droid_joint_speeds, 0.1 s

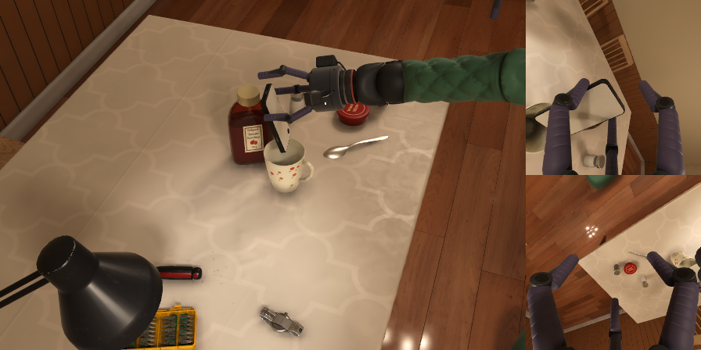R joints -9 16 16 75 -20 77 15, 553 -189 382, 0 0 -100, 0 100 0, 102. L joints -13 72 6 49 -132 36 32, 922 47 250, 96 17 -23, 23 4 97, 79. Torso joints 204. Camera 566 884 973, 29 -63 -72, -93 -37 -5

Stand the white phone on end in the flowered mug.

[0.00, 0.01, 0.00, 0.00, 0.00, 0.00, 0.00, 0.00, 0.03, 0.15, -0.02, -0.13, -0.08, 0.02, -0.02, 0.34, 0.000]
